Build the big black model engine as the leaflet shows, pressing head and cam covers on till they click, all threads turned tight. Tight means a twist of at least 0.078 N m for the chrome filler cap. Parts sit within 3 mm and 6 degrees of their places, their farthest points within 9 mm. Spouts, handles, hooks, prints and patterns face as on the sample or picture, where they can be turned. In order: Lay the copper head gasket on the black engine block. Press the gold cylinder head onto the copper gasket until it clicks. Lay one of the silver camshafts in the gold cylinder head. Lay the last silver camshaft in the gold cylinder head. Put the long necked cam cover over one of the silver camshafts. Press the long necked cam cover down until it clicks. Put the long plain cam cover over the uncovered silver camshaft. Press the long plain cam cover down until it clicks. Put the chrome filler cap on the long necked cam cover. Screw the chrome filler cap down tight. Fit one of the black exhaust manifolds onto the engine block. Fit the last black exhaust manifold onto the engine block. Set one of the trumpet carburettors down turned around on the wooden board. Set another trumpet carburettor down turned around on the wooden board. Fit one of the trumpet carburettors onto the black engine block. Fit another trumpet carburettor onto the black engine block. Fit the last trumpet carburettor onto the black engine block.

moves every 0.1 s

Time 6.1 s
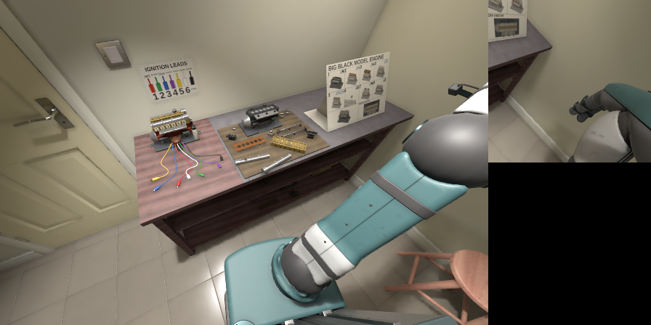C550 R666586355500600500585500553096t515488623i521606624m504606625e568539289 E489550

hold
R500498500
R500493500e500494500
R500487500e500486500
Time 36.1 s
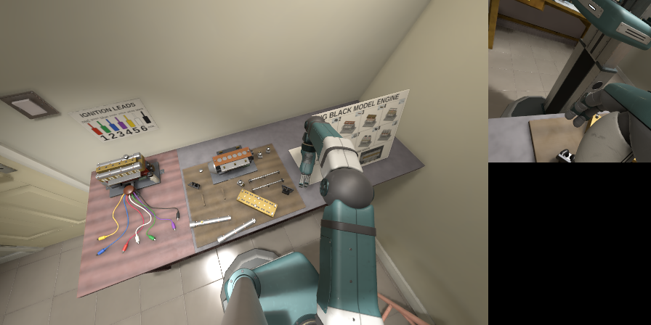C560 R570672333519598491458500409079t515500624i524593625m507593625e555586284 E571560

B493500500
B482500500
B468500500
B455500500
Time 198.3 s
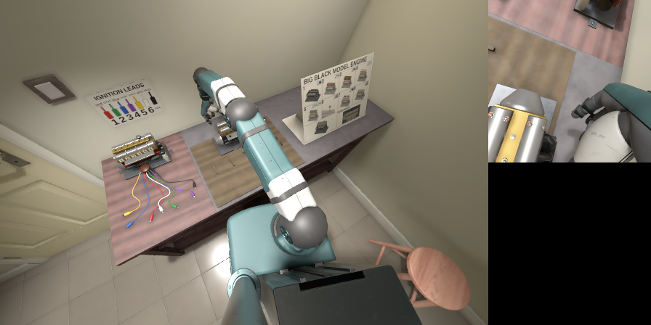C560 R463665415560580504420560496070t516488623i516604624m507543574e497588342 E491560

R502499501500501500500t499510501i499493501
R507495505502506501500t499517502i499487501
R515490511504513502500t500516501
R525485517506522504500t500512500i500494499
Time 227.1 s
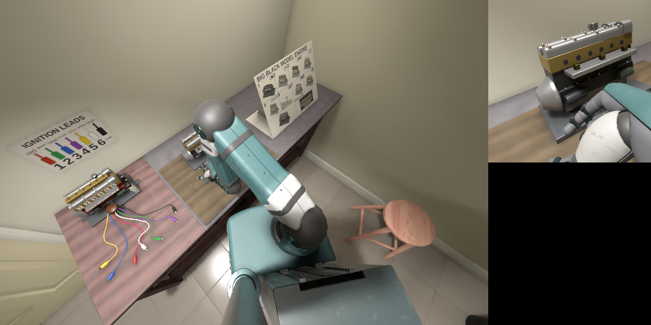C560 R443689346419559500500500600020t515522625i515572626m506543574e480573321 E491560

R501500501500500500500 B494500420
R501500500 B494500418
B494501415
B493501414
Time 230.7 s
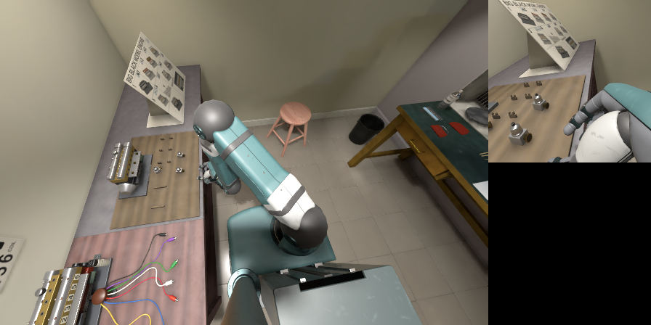C560 R442689346419559500499500600020t515522625i515572626m506543574e481573325 E491560

B476500500
B487500500
hold
hold
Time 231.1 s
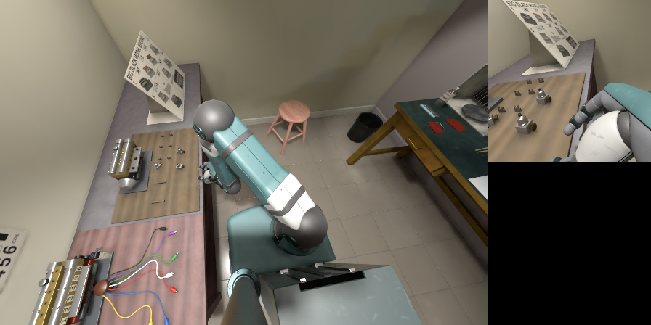C560 R442689345419559500500500600020t515522625i515572626m506543574e481573322 E491560

hold
hold
hold
hold
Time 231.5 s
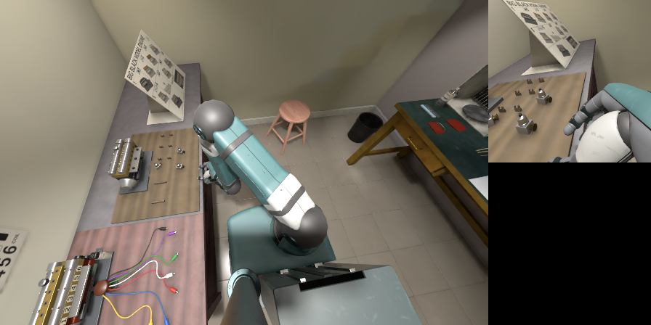C560 R442689345419559500499500600020t515522625i515572626m506543574e481573322 E491560

hold
R493501506500500500500
R484502512
R475503520
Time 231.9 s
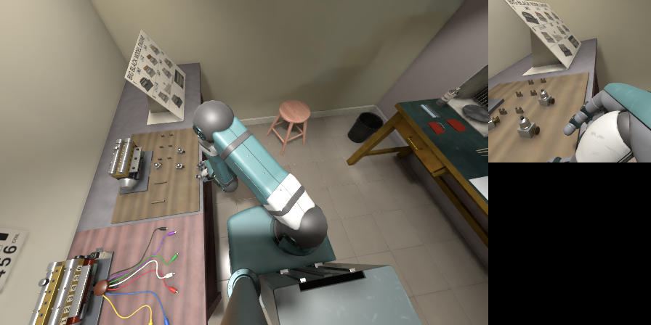C560 R438690349419559499499500600020t515522625i515572626m506543574e481573322 E491560

R469504525500499500500
R466504527
R467504526
R475503521
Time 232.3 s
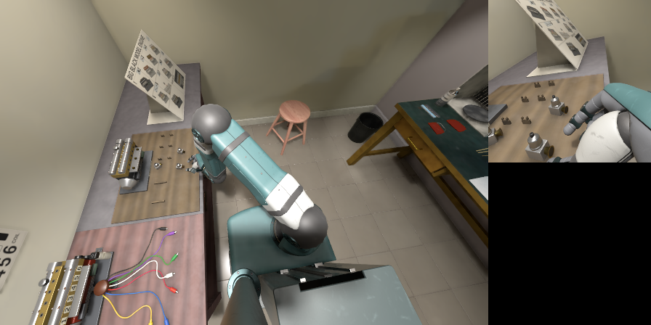C560 R424692359419559498498500600020t515522625i515572626m506543574e479576322 E491560

R483502515
R491500508
hold
hold
hold
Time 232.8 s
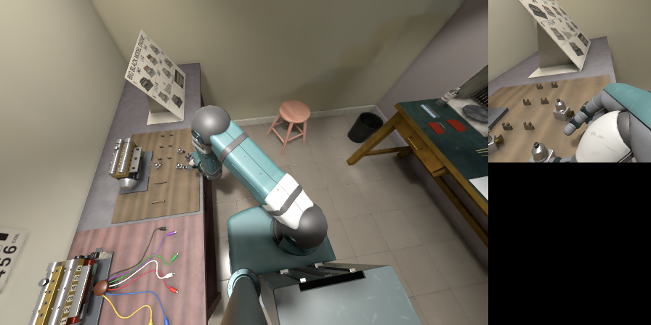C560 R421692362419559498498500600020t515522625i515572626m506543574e479577323 E491560

hold
hold
R501500500
hold
R501500500
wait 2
R492506500500499500500
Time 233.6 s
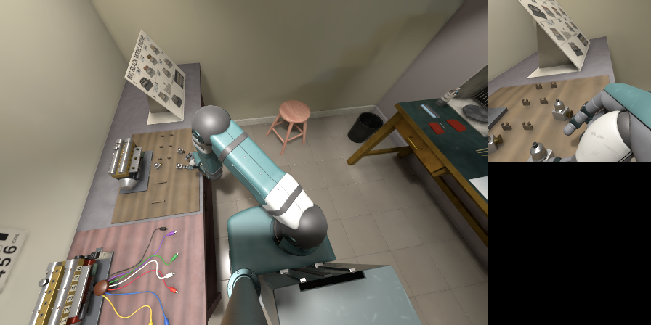C560 R421692362419559498498500600020t515522625i515572626m506543574e479577323 E491560

R484512500499498501500
R480515499
R482514499499498501500
R486510499500498500500
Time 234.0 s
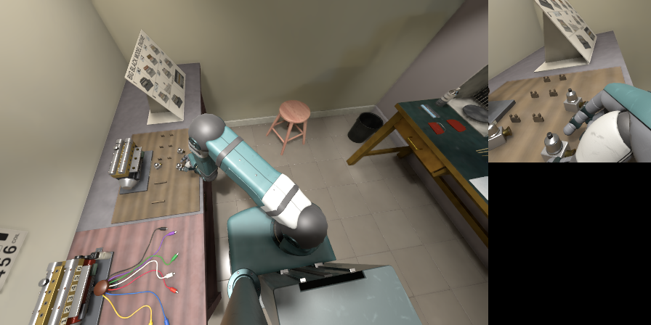C560 R413698362419558495495501600020t515522625i515572626m506543574e475584322 E491560

R490507499
R495504500
hold
hold
R500499500t500506500i500493500
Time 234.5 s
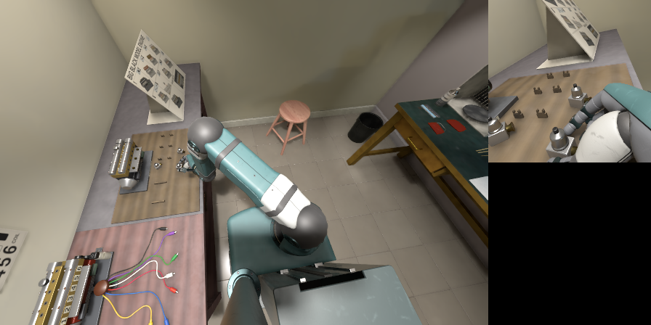C560 R411700362419558495494501600020t515522625i515572626m506543574e474586322 E491560

hold
Rt500506500i500493500
Rt500505500i500493500
Rt499505500i500493500
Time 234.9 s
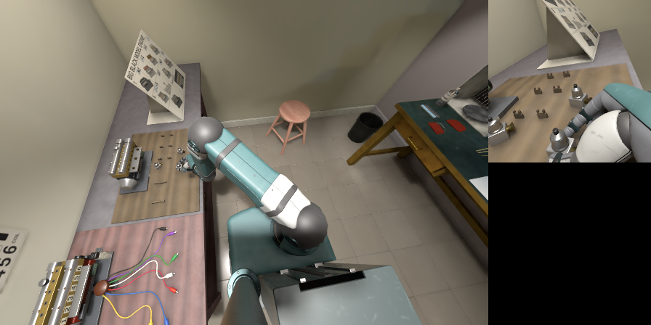C560 R411700362419558495494501600011t515528625i515565626m507543574e474586322 E491560

Rt500503499i500495498
Rt500504499i500495498m500500497
Ri501496498
Rm500500497
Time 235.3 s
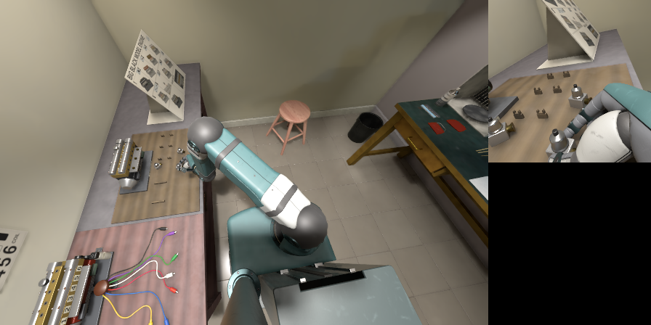C560 R411700362419558495494501600011t515527625i515563626m507544572e474586322 E491560

Rm500500497
hold
R500499500
R500496500
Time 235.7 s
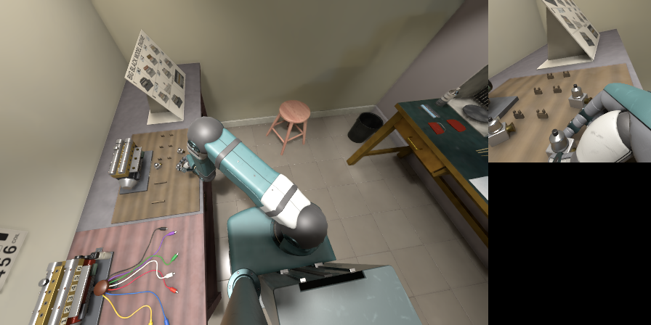C560 R411699362419558495494501600011t515527625i516563626m507544569e474586322 E491560

R500491500
R499483501500500500500
R495475502
R484467505500499500500
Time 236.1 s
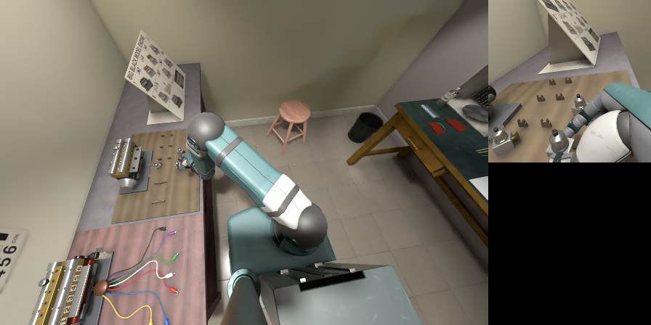C560 R410693362419558495494501600011t515527625i516563626m507544569e476580321 E491560

R472460508500498501500
R462457511500497501500
R457458512500497501500
R452463513500497501500
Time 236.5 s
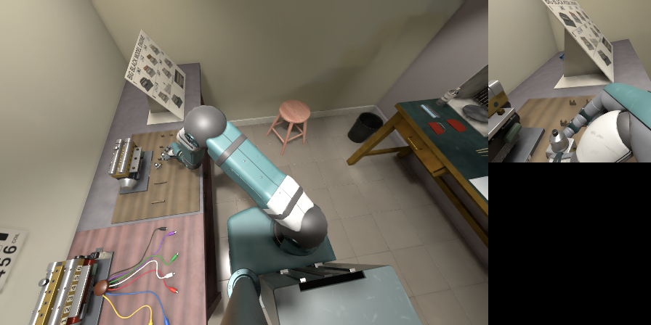C560 R396676366418557492491501600011t515527625i516563626m507544569e477571316 E491560

R448469513501497501500
R446478513501496501500
R447485511
R457492509500497501500
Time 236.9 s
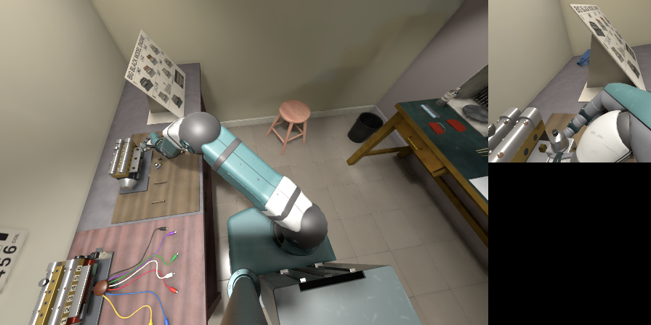C560 R373666371418556488486500599011t515527625i516563626m507544569e473576314 E491560

R469496506
R484499503t501505498i500497499m500500499
R495500502
hold
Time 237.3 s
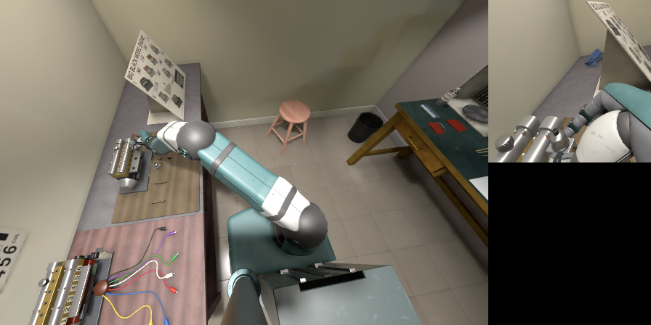C560 R365665372418556487484500599010t515528624i515564626m507544569e470581314 E491560

hold
hold
hold
R504500495500499499500
R508499489500499498500
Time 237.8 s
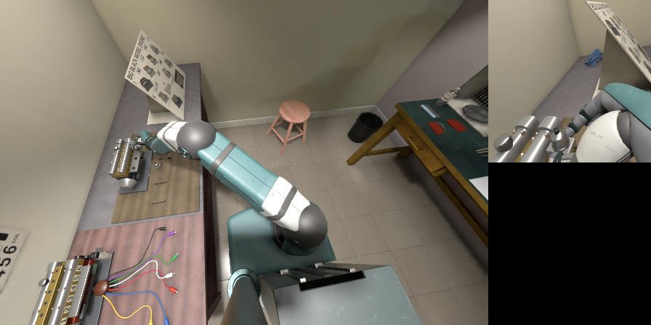C560 R365665372418556487484500599010t515528624i515564626m507544568e471581314 E491560

R510499487500499498500
R509499488500499498500
R505500493
hold
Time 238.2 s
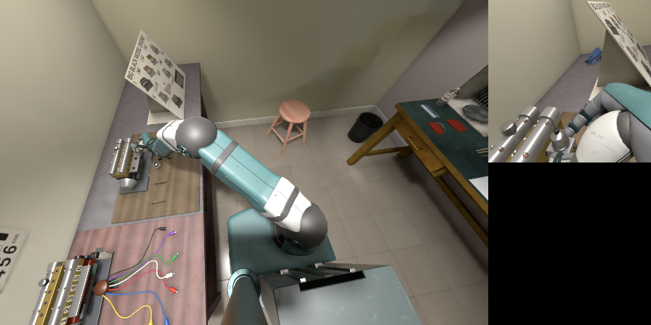C560 R369665368420558486483501598010t515528624i515564626m507544568e472576313 E491560

hold
hold
B501500500
B509500500
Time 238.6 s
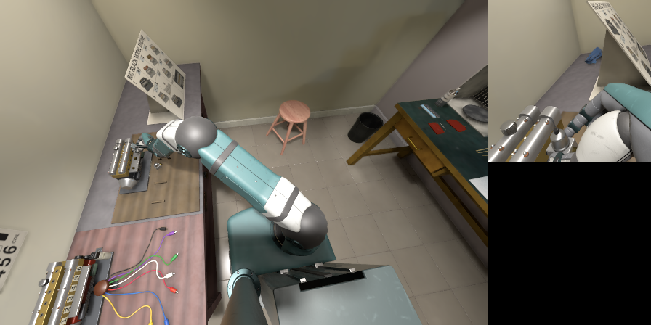C560 R369665368420558486483501598010t515528624i515564626m507544568e472576313 E491560

B521500500
R500501502500500500500 B529500500
B525500500
hold
